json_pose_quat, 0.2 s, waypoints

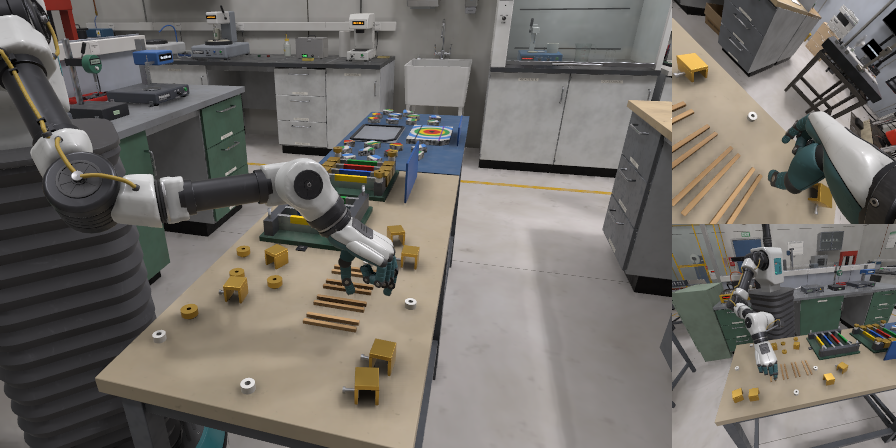R 457 -593 936, 0 1 -100, 85 -53 0, 30, tips 15 15 124, 15 78 126, 6 43 74, -9 40 66, -21 39 60. Base. Camera 90 -1168 1381, 42 80 -43, 88 -47 -1
{"arm": {"position": [0.457, -0.593, 0.936], "rotation": [0.003, -0.875, -0.484, -0.004], "gripper": 0.030, "thumb": [0.015, 0.015, 0.124], "index": [0.015, 0.078, 0.126], "middle": [0.006, 0.043, 0.074], "ring": [-0.009, 0.040, 0.066], "little": [-0.021, 0.039, 0.060]}, "base": [0.000, 0.000, 0.000]}

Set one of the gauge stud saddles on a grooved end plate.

{"arm": {"position": [0.437, -0.652, 0.928], "rotation": [0.000, -0.912, -0.409, -0.002], "thumb": [0.015, 0.016, 0.124], "middle": [0.006, 0.044, 0.075], "little": [-0.020, 0.039, 0.060]}}
